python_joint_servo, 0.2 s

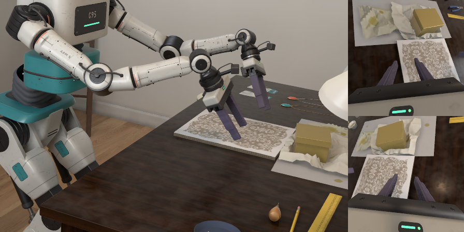R joints 64 3 -32 54 -142 75 27, 725 -53 73, 48 32 -82, 6 -94 -33, 60. L joints 61 19 -18 54 -136 81 6, 726 245 73, 48 -32 -82, -7 -94 33, 60. Torso joints 246. Camera 1155 -1714 676, -35 88 -32, 91 39 10
right.servo_j([1.113, 0.059, -0.567, 0.941, -2.485, 1.308, 0.466])
right.gripper.move(0.060)
left.servo_j([1.059, 0.327, -0.315, 0.951, -2.370, 1.408, 0.108])
left.gripper.move(0.060)
torso.move(0.246)

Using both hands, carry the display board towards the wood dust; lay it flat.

right.servo_j([1.111, 0.059, -0.567, 0.940, -2.485, 1.306, 0.465])
left.servo_j([1.057, 0.327, -0.315, 0.950, -2.370, 1.406, 0.107])
